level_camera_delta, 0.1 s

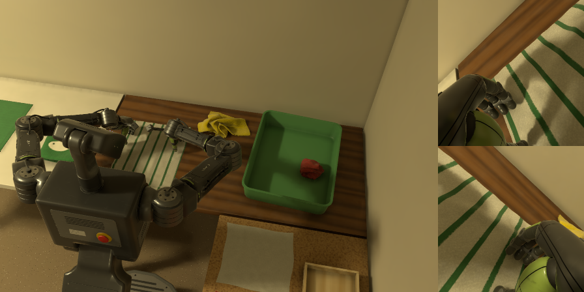R -152 1444 1381, 0 100 1, 11 -1 99, 45, tips 15 17 124, 21 77 125, 4 78 125, -12 78 122, -27 80 109. L -367 1445 1421, -1 100 -1, -27 -1 -96, 46, tips 15 -17 124, 21 -77 125, 4 -77 125, -13 -78 122, -28 -80 110. Base. Camera 2248, 2 72 69, 100 -2 0

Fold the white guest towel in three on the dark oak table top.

R501510500500500500501t500500500i501500500m500500500r500500500l500500500 L500509500500500500499t500500500m500500500r500500500l501500500 B500500500
